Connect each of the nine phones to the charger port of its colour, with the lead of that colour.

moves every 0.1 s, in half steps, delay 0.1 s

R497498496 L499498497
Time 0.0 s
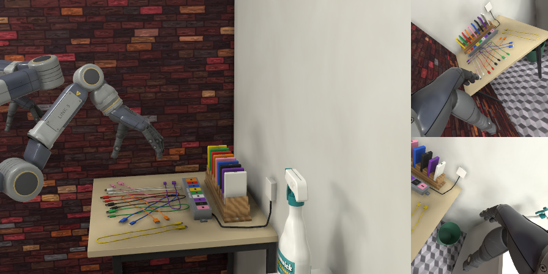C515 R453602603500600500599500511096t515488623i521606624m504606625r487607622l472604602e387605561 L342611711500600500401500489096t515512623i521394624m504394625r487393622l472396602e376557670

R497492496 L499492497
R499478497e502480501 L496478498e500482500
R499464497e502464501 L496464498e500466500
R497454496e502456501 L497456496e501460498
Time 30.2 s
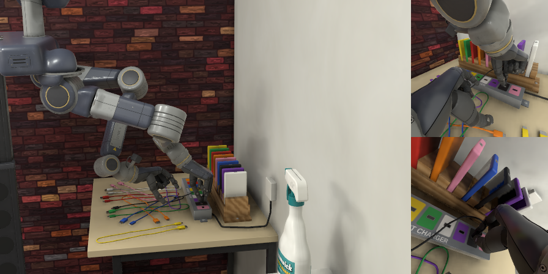C515 R495668688502600492600499504000t514539623i517555626m506545562r490543556l478542551e472586619 L467663688563577491454528416050t515497625i515409625m506456574r490459566l479461559e437573712

R497494496
hold
hold
R496500498503500495500t504529487i505469484e501498503
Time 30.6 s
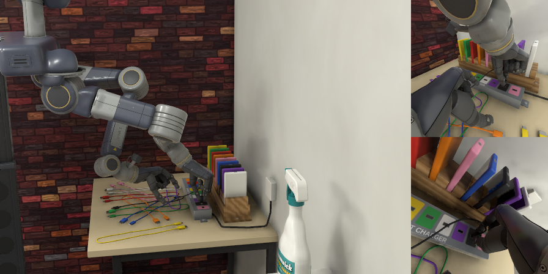C515 R495667688501600492600499503000t514538624i517554626m506545562r490543556l478542551e472586618 L467663687563577491454528416050t515497625i515409625m506456574r490459566l479461559e437573712

R495506496506500492500t505531485i506467482
R500510496505500504500t505532485
R504514497499500515500
R499518502491500505500
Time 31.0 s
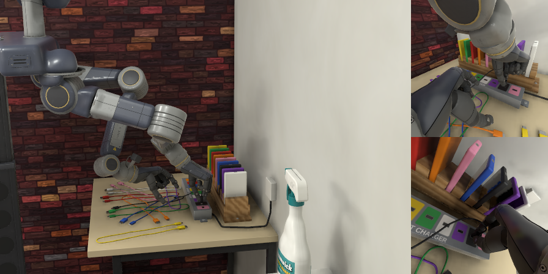C515 R495667688503600495600498503000t514538624i517554626m506545562r490543556l478542551e472586617 L467662687563577491454528416050t515497625i515409625m506456574r490459566l479461559e437573712

R492520503485500489500
R494522504488500497500
R500520500495500511500
R501520494507500508500e498504486
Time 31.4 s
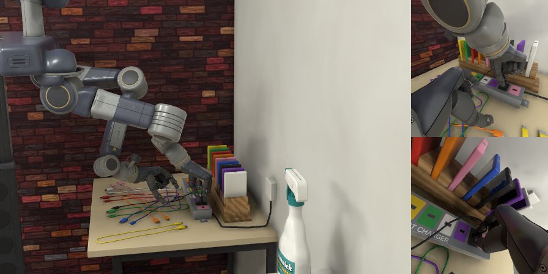C515 R495668688503599489600497503000t513538624i517554626m506545562r490543556l478542551e472586621 L467663687563577491454528416050t515497625i515409625m506456574r490459566l479461559e437573712

R496522489514500498500
R496522494506500496500
R496520498495500502500
R498510499
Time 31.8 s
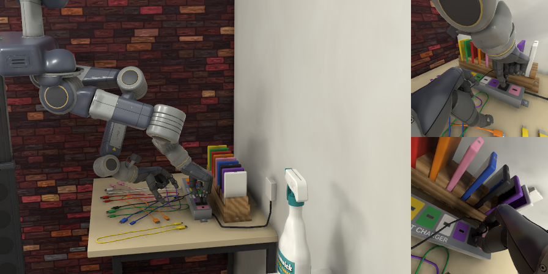C515 R495669688503600495600498503000t513538624i517553626m506545562r490543556l478542551e472586618 L467663687563577491454528416050t515497625i515409625m506456574r490459566l479461559e437573712

R498502499
R498496499
R498490499
R498490499
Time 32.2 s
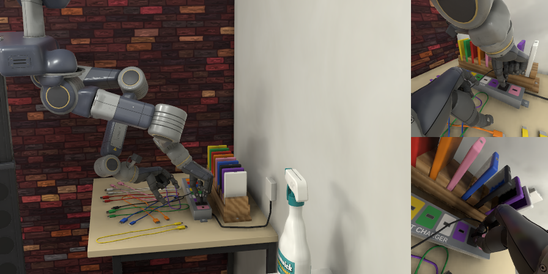C515 R495668688501600492600499503000t514537624i517553626m506545562r490543556l478542551e472586619 L468663688563577491454528416050t515497625i515409625m506456574r490459566l479461559e437573712

hold
hold
Le500508509
Le501520529
